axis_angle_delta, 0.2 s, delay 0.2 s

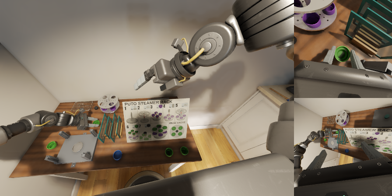R 395 -78 1301, 39 50 -77, 27 -87 -42, 110. L 560 298 868, 20 -64 -74, -96 -29 0, 46. Base. Camera 129 -14 1536, 67 -12 -73, -18 -98 0

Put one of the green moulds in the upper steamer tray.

right position: 0.0 0.0 0.0
left position: 2.6 -0.9 6.2; rotation: 0.00 -0.01 1.00 9.5; gripper: 4.4
